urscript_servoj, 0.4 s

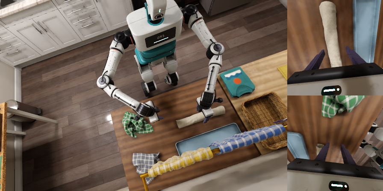R joints 84 41 -82 78 100 -81 -52, 549 -177 921, 1 34 -94, -100 3 0, 50. L joints 83 9 -87 47 77 -78 -53, 652 97 862, 18 -1 -98, 98 -3 18, 91. Torso joints 347. Base. Camera 790 -227 1976, -37 -1 -93, 33 93 -14
servoj([1.4644, 0.7116, -1.4238, 1.3673, 1.7483, -1.4177, -0.9072]) # right
rq_move(156) # right
servoj([1.4502, 0.1537, -1.5211, 0.8227, 1.3522, -1.3633, -0.9181]) # left
rq_move(73) # left
set_torso([0.347])
set_base([0.000, 0.000, 0.0000])

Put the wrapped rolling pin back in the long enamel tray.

servoj([1.3991, 0.1174, -1.5225, 0.7395, 1.3345, -1.3150, -0.9588]) # left
rq_move(83) # left
